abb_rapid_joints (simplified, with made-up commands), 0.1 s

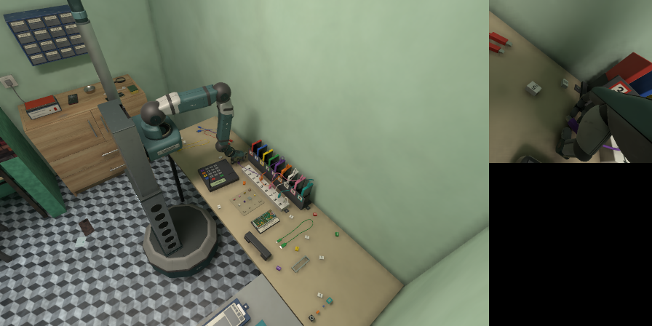R joints 11 78 111 -46 0, 491 -71 -2, 0 0 -100, 98 -20 0, 14, tips 17 26 106, 18 68 108, 6 44 73. Torso joints 806. Base. Camera -174 -1052 1249, 41 55 -73, 82 -58 1
MoveAbsJ [11.3,78.3,110.5,-45.7,-0.1], v10, fine, tool0;
g_MoveTo 14.4;
Set_thumb [17.2,26.2,106.5];
Set_index [17.8,67.6,108.2];
Set_middle [6.3,43.5,72.7];
Set_torso [806.2];
Set_base [0.0,0.0,0.0];

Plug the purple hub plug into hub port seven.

MoveAbsJ [11.3,77.8,111.0,-45.7,-0.1], v20, fine, tool0;
g_MoveTo 14.5;
Set_thumb [17.3,26.4,106.5];
Set_index [17.2,67.8,108.1];
Set_middle [6.3,43.7,74.4];
